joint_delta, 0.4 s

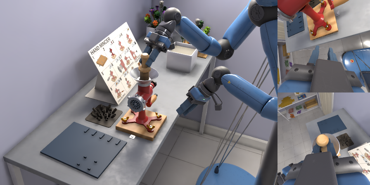R joints -39 27 103 27 -87 -27, 482 244 311, 20 74 -64, 97 -25 0, 23. L joints -26 -39 136 -31 -75 -1, 311 226 106, 55 29 -79, -33 -79 -52, 32. Torso joints 769. Base. Camera 45 1263 901, 35 -76 -55, -91 -42 1

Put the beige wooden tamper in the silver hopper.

R500495495500510496478 L499500500500500501500 B500500500
